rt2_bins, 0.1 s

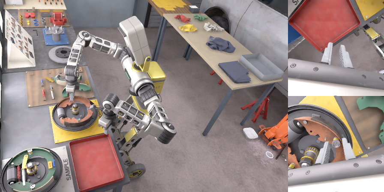R 446 -51 116, 0 0 -100, -32 -95 0, 32. L 329 342 234, 0 0 -100, -76 -65 0, 19. Base. Camera 572 998 1165, -38 -62 -68, -91 36 18

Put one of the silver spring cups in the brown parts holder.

0 128 128 128 128 128 128 254 128 128 128 128 128 128 211 128 128 128
